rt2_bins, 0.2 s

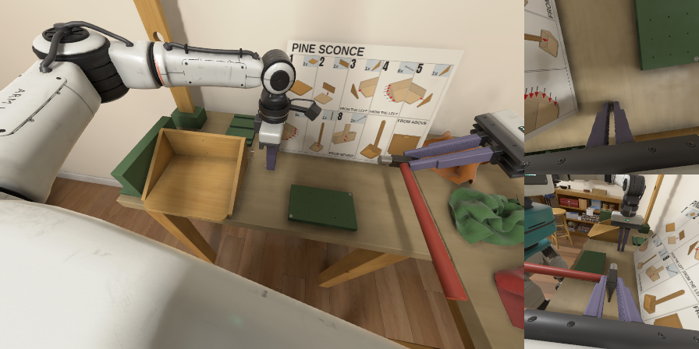R 506 -198 124, -17 85 -50, 98 19 0, 21. L 483 121 13, 1 0 -100, -99 -16 -1, 10. Base. Head 20 52. Camera 141 25 414, 58 21 -79, 34 -94 0

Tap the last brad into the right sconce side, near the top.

0 128 128 128 128 128 128 255 126 136 127 128 128 128 235 128 128 128 128 128
